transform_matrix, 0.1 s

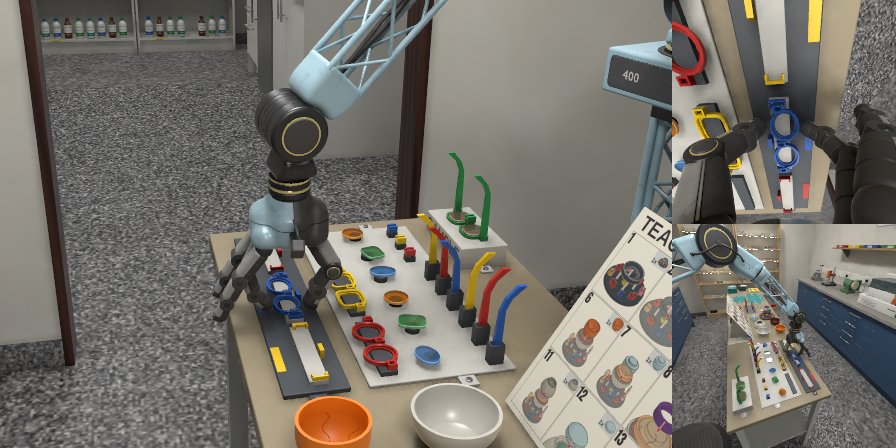R 858 -51 25, -3 -8 -100, 92 -38 1, 45, tips 0 -36 175, 30 100 175, 0 32 178, -30 100 174. Base. Camera 1350 908 630, -47 -78 -41, -86 50 3
matrix: 0.384 0.923 -0.026 0.858 0.919 -0.385 -0.082 -0.051 -0.086 0.007 -0.996 0.025; gripper: 0.045; thumb: 0.000 -0.036 0.175; index: 0.030 0.100 0.175; middle: 0.000 0.032 0.178; ring: -0.030 0.100 0.174
base: 0.000 0.000 0.000

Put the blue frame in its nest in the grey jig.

matrix: 0.348 0.937 -0.021 0.853 0.934 -0.348 -0.079 -0.043 -0.082 0.007 -0.997 0.035; gripper: 0.053; thumb: 0.000 -0.040 0.176; index: 0.030 0.109 0.169; middle: 0.000 0.038 0.178; ring: -0.030 0.110 0.168
